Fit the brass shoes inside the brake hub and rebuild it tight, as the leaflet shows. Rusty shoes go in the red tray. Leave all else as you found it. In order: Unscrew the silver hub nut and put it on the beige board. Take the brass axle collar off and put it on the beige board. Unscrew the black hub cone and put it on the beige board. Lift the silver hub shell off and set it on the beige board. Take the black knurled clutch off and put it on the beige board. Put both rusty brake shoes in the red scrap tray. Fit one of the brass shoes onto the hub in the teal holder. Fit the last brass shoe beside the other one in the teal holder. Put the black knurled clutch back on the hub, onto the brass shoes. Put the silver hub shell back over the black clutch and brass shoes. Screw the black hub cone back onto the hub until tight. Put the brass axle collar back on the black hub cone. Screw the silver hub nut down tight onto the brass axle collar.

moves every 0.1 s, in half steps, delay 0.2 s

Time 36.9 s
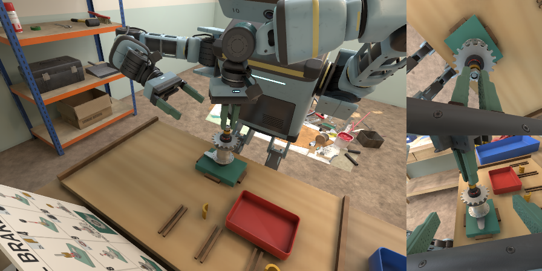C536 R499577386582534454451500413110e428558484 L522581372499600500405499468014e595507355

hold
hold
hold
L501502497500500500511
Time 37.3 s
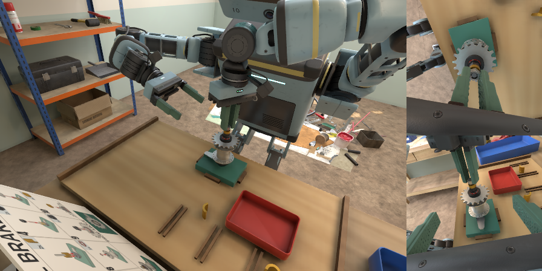C536 R499577386582534454451500413110e428557484 L522581372500600500413500450014e595507354

hold
hold
hold
L499498503499522498500e498522482
L499500503500564500500e496566448
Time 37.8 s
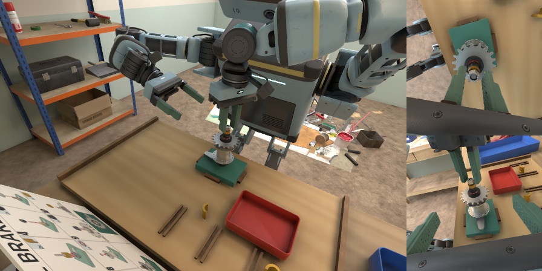C536 R499577386582534454451500413110e428557484 L523582372500600500414500450025e595508354

L500502500501596502500e494588438
L501500497501606502500
L500500500500608500500
L499500503500608500500
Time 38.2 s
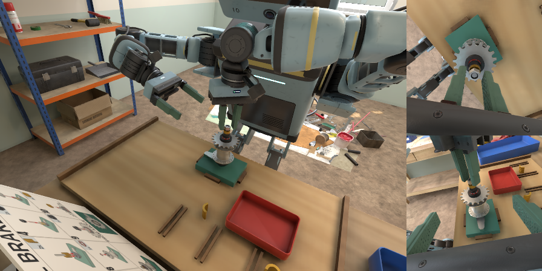C536 R499577386582534454451500413110e428557484 L523582372500600500400500498025e595522344

L500500500500608500500
L501500497501608502500
L500500500503606501500
L498500501501604502500e498510497
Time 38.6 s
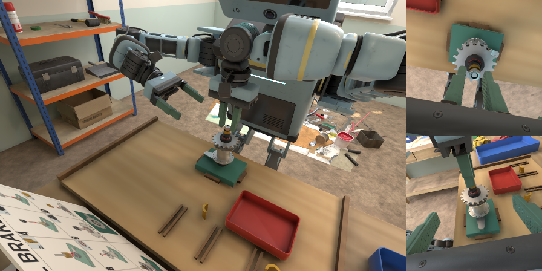C536 R499577386582534454451500413110e428557484 L523581372500600500430500571025e593529341

L498500501501604502500
L501500502500606500500
L500502500500608500500e494520494
L500500500501608502500
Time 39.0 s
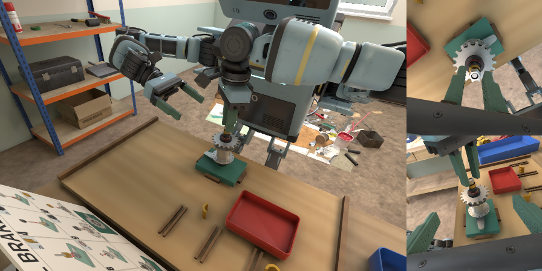C536 R499577386582534454451500413110e428557484 L522581372500600500500500600025e592533340

L500500500501608502500
L500500500500608500500
L500500500500608500500
L500500500503608501500e493518497
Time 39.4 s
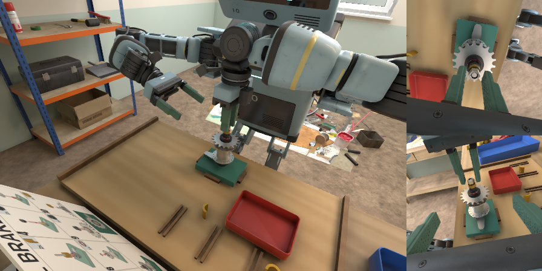C536 R499577386582534454451500413110e428558484 L523581372500600500572500569025e591538338

L500502500503608501500
L500500500500608500500
L500500500500608500500
L498500501501608502500e503494501
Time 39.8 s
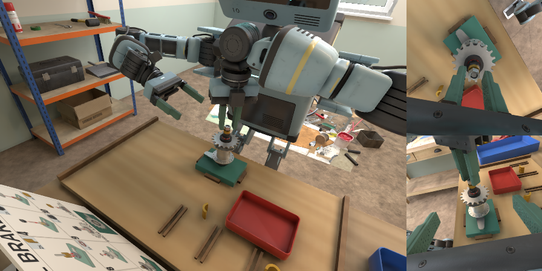C536 R499577386582534454451500413110e428557484 L523582372500600501600500496025e590542338

L500500500501608502500
L502498499500608500500e500500500
L500502500500608500500
L500500500501606502500e501492502
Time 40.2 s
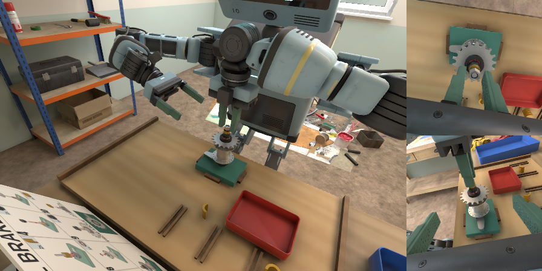C536 R499577386582534454451500413110e428558484 L523581372500600500566500425025e590543338

L498500501501590502500
L500498500500550500500
hold
L500500500500502500500
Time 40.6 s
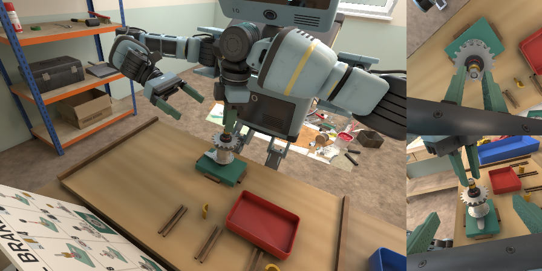C536 R499577386582534454451500413110e428557484 L522581372500600500502500400025e589543338

hold
hold
L500500500500498500475
hold
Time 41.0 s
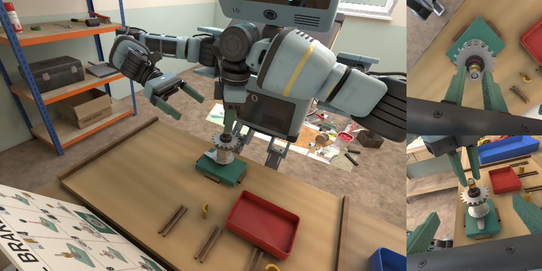C536 R499577386582534454451500413110e428558484 L522581373500600500499500400025e589543338

hold
hold
L500500500500484500500
L500500500499444498500e502484503
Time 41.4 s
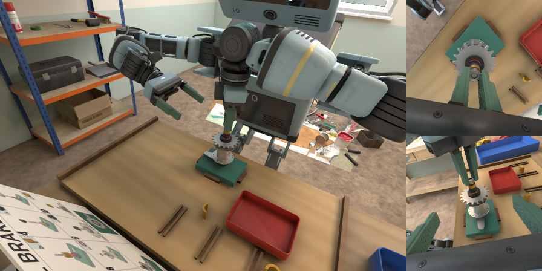C536 R499577386582534454451500413110e428557484 L522581372500600500500500400014e589543338

L500500500499410498500
L500500500500398500500
L500500500500396500500e508476505
L500500500499396498500
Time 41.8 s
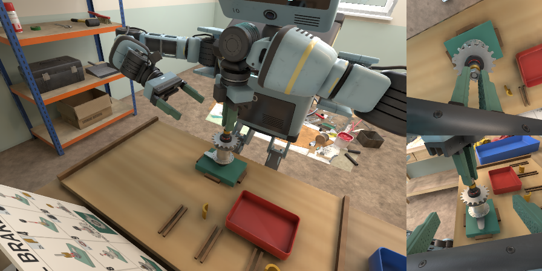C536 R499577386582534454451500413110e428558484 L522581372500600500553500415014e590540338

L500500500499396498500
L500500500499394498500
L502500499499394498500e507472507
L502500499499396498500
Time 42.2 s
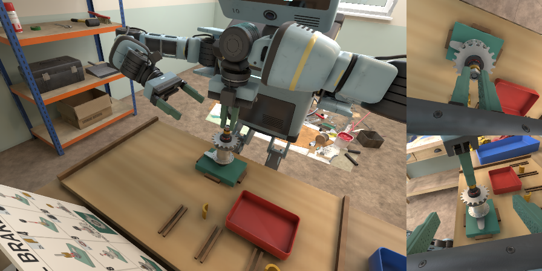C536 R499577386582534454451500413110e428558484 L522581372500600500597500478014e592535339

L502500499497396499500
L502500499499396498500
L502502499499394498500e505472511
L502502499499394498500
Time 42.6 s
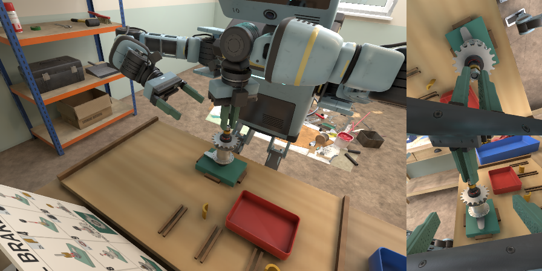C536 R498577386582534454451500413110e428557484 L522581372500600500585500552014e593530341

L502502499499396498500
L502502499498396497500e502470515
L502502499498396497500
L502502499499394498500e503466520
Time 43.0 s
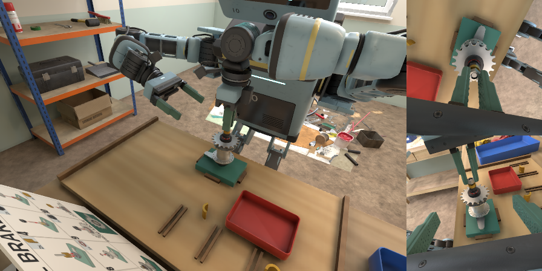C536 R499577386582534454451500413110e428558484 L522581372499600500523500597014e594523343

L502502499499394498500
L501502497499396498500
L501502497499396498500
L501502497499398498500e500466523
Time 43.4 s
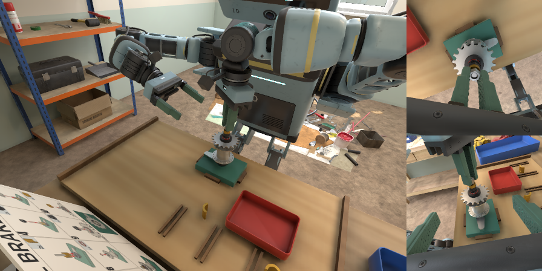C536 R499577386582534454451500413110e428558484 L522581372499600500448499585014e595517347

L502502496499400498500e500480514
L502502496498400497500e500490507
L502502496498400497500e497502499
L502502496499400498500e498500501
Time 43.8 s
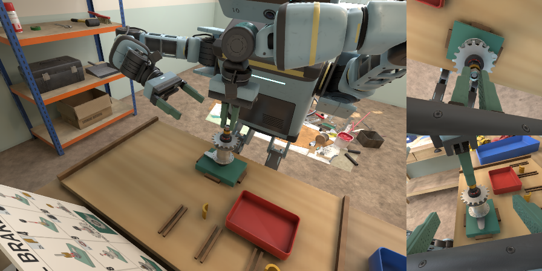C536 R498577386582534454451500413110e428558484 L522581372499600500404499526014e596512350

L502500496499408498500e499504498
L501498497499442498500e499508494
L502494496499478498500
Le500506496
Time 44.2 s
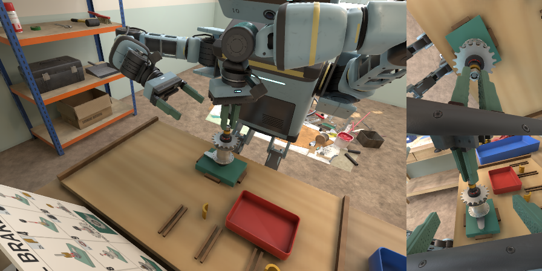C536 R498577386582534454451500413110e428558484 L522581372500600500406500466014e595513350

L502496496
hold
hold
L503478498e502504496
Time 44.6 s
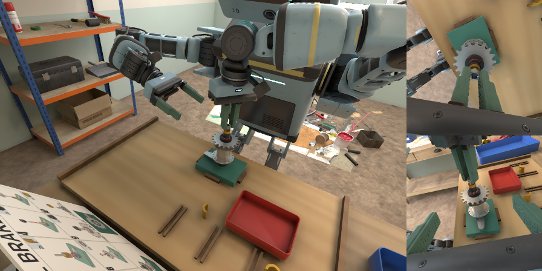C536 R498577386582534454451500413110e428558484 L522581372500600500407500464014e595514349

L505460497e508510490
L516464495e514516484
L526480493e524520478
L543506490e539520476
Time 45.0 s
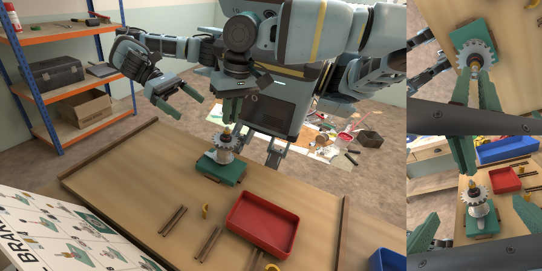C536 R499577386582534454451500413110e428558484 L524575372500600500407500464014e597516347

L557530486
L565552483
L567568482
L565580483
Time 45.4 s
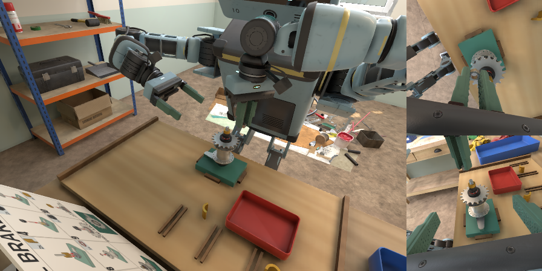C536 R499577386582534454451500413110e428558484 L535580369500600500407500464014e608521342

L562582485
L555586487
L549590488
L539588490e524542485
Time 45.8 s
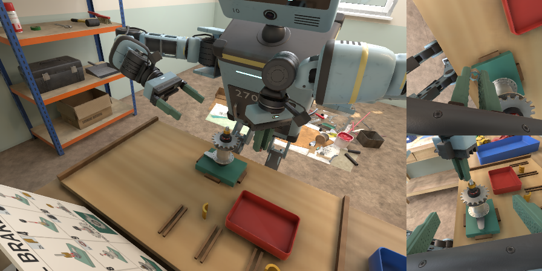C536 R499577386582534454451500413110e428558484 L549598365500600500407500464014e619530336

L528582492e516534488
L514562496
L506542499
L501526502
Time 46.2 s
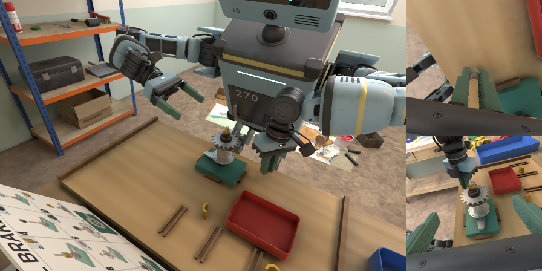C536 R499577386582534454451500413110e428557484 L555615364500600500407500464014e622538334

L500518500
L500510500
hold
hold
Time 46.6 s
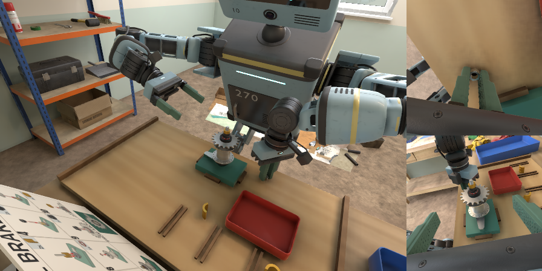C536 R499577386582534454451500413110e428557484 L555619364500600500407500464014e622540333

L500506500500500500520
hold
hold
hold
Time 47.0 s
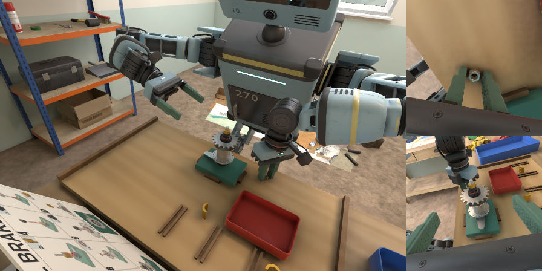C536 R499577386582534454451500413110e428558484 L555620364500600500407500464034e622540333

L499496498
L499480498
L497458499
L489434505
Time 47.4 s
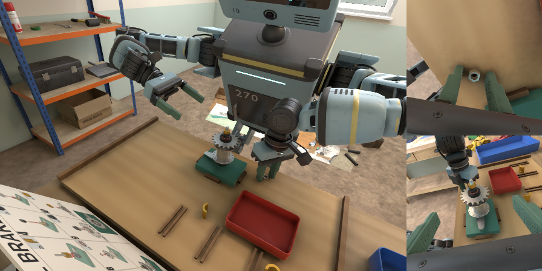C536 R499577386582534454451500413110e428557484 L555618364500600500407500464034e622540333

L476416508e491454515
L463410509e476450518
L452410511e465452519
L447414514e456456520
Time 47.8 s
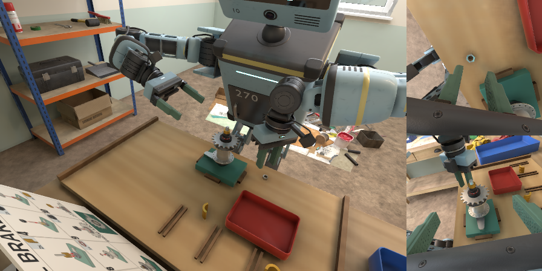C536 R499577386582534454451500413110e428558484 L550601365500600499407499464034e620531336

L443418514e450460522
L437422516e444464523
L432428519e439466526
L432442519e437472527
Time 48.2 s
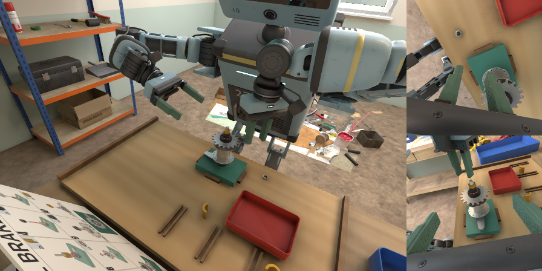C536 R499577386582534454451500413110e428557484 L538583368500600500407500464034e610522341

L437460516
L451490512
L466514507
L485536502
